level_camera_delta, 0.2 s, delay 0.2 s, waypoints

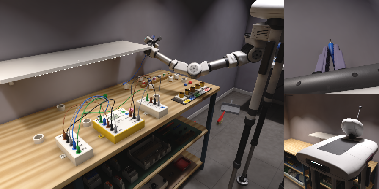R 88 289 1649, 18 -20 96, 78 63 -2, 12. Base. Camera 611, 0 43 90, 100 0 0

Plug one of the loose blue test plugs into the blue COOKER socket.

R511449435482465523489 B500500500
